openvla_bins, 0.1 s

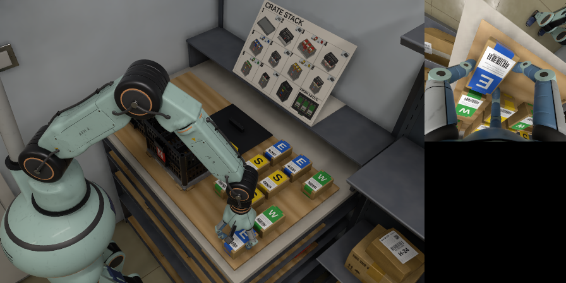R 77 281 1178, 0 69 72, -62 -56 54, 67, tips 0 -46 147, 33 21 146, -33 21 146. Base. Camera 1091, 0 -70 -71

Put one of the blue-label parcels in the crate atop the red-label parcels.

126 120 124 128 128 128 89 128 129 128 128 127 128 129 127 128 128 128 128
